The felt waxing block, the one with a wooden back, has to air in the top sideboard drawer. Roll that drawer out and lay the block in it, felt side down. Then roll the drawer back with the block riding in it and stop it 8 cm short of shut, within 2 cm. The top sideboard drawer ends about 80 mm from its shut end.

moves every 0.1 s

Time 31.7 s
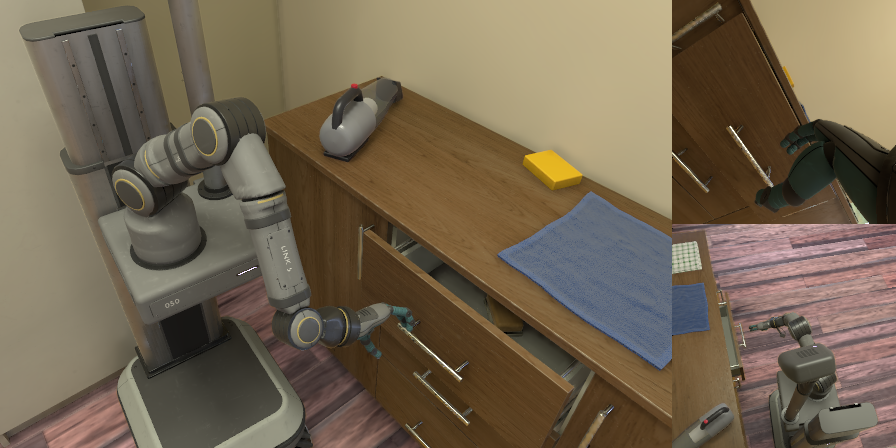C540 R523693397547588501572461558060t513503604i518576605m503576605e459598418

hold
hold
R500499499
hold
hold
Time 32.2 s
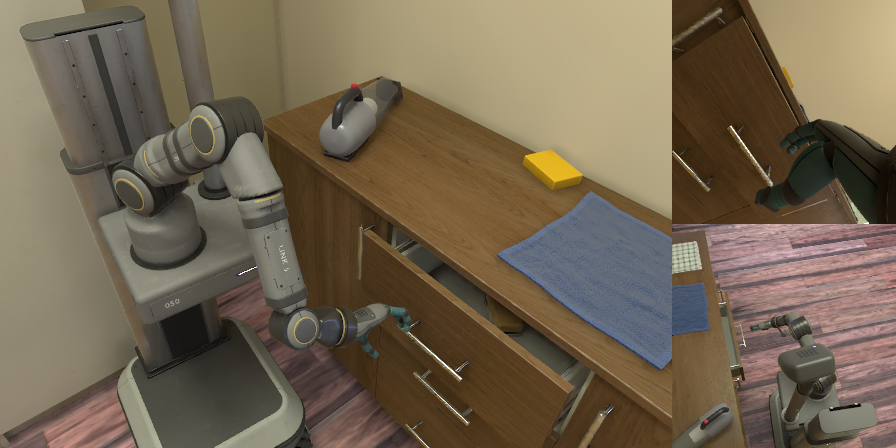C540 R522693397547588502572461558060t513503604i518576605m503576605e458598418

hold
hold
hold
hold
hold
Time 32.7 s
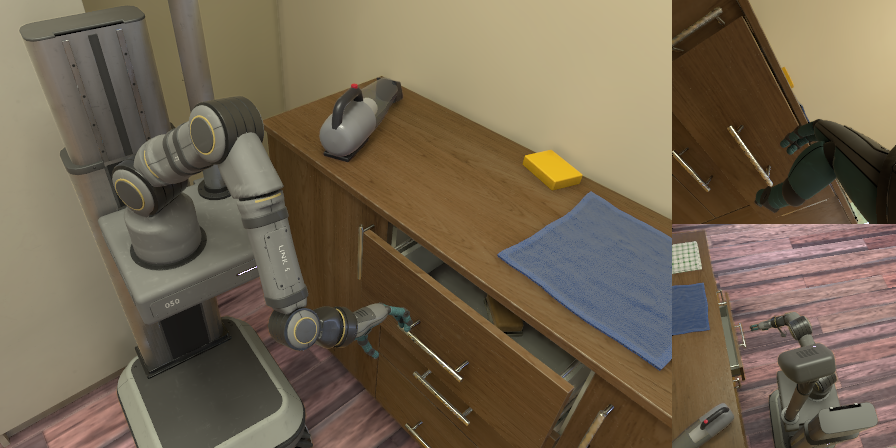C540 R522693397547588502572461558060t513503604i518576605m503576605e458598418

hold
hold
hold
hold
hold
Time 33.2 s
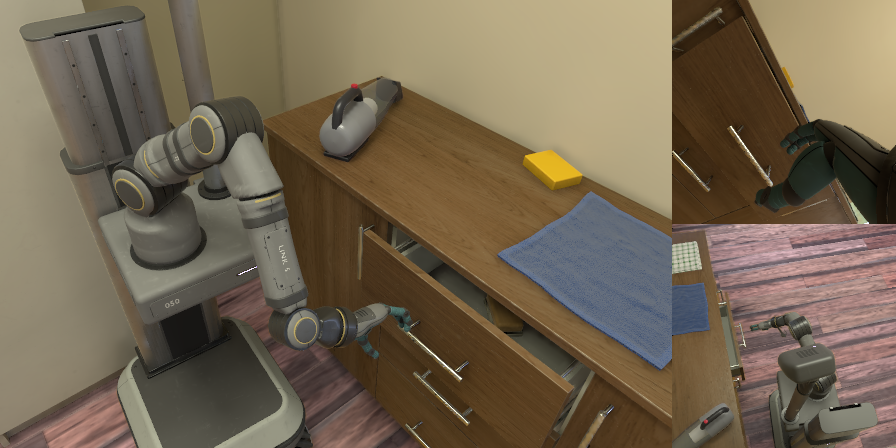C540 R522693397547588502572461558060t513503604i518576605m503576605e458598418

done
